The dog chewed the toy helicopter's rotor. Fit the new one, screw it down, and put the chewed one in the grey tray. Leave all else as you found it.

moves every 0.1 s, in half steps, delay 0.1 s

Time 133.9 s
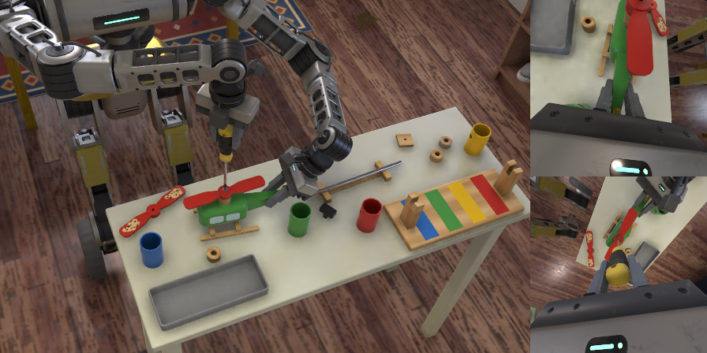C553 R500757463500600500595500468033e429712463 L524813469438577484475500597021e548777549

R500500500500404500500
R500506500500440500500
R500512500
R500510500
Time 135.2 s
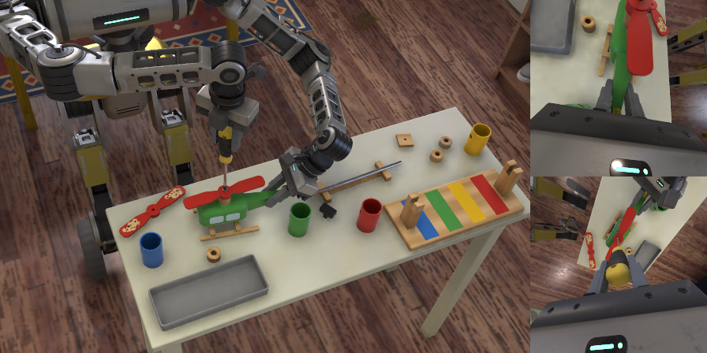C553 R500758463500600499584500446033e429712462 L524813469438577484475500597021e548777549

R500504500501606501500
R501504501501606501500
R501504501500604500500
R501504501500604500500
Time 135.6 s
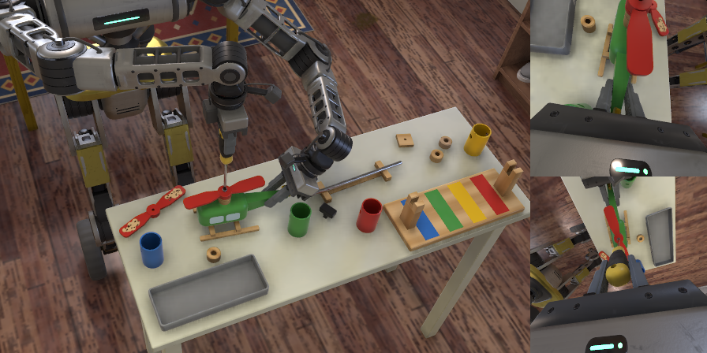C553 R500758463499600500521500402033e429710463 L524813469438577484475500597021e548778549

R500504500500604500500
R500504500500604500500
R500504500500604500500
R500504500500606500500
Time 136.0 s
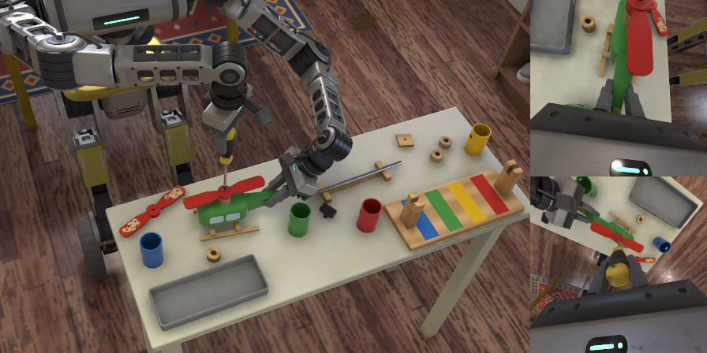C553 R500758463500600500446500416033e429708464 L524813469438577484475500597021e548777549

R500504500500606500500
R500504500500604500500e500482508
R500504500500604500500
R500504500499604501500
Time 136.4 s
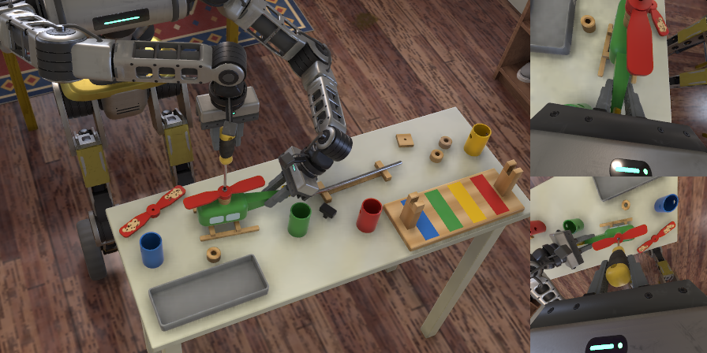C553 R500758463500600500402500479033e428705465 L524813469438577484475500597021e548778549

R500504500499604501500
R500504500500604500500
R500504500500604500500
R500504500499606501500
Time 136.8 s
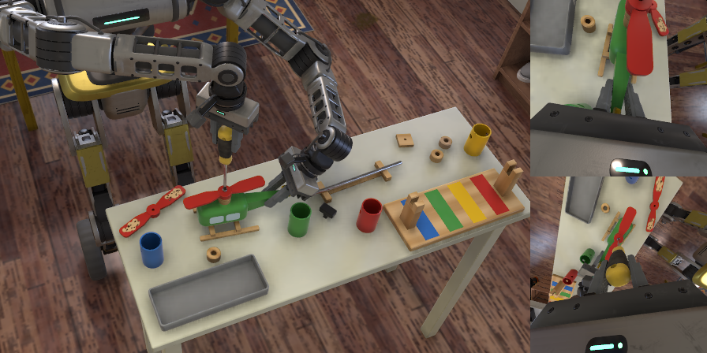C553 R500758463500600500416500554033e428702467 L524813469438577484475500597021e548778549

R500504500499606501500
R499504499500598500500
R499496499500560500500
R500490500500514500500
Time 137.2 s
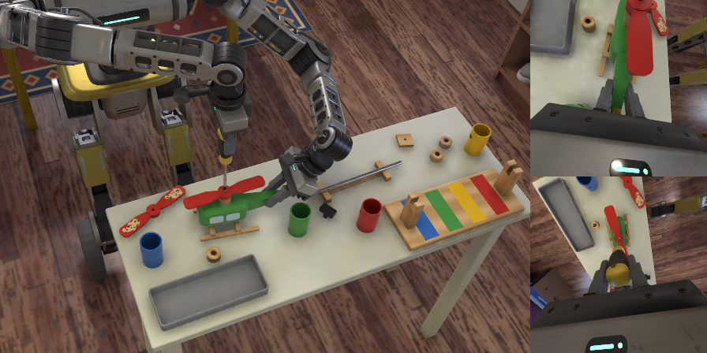C553 R500758463500600500473500596033e428699469 L524813469438577484475500597021e548778549

R500488500500462500500
R500494500500418500500
R500498500500400500500
R500500500500398500500
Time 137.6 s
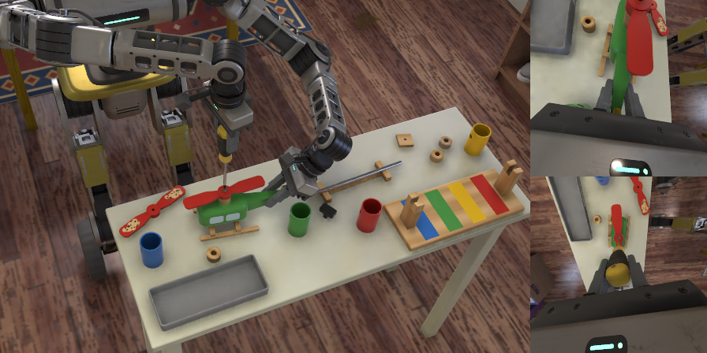C553 R500757463500600500439500579033e428699469 L524813469438577484475500597021e548778549

R501500501500398500500
R501498501500398500500
R500498500500398500500
R500500500500398500500
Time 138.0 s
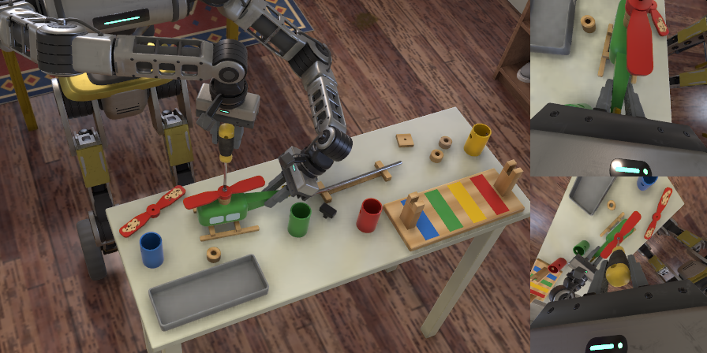C553 R501756463500600500401500513033e429703467 L524813469438577484475500597021e548778549

R500500500500398500500
R501500501500398500500
R500500503500398500500
R499500501500398500500
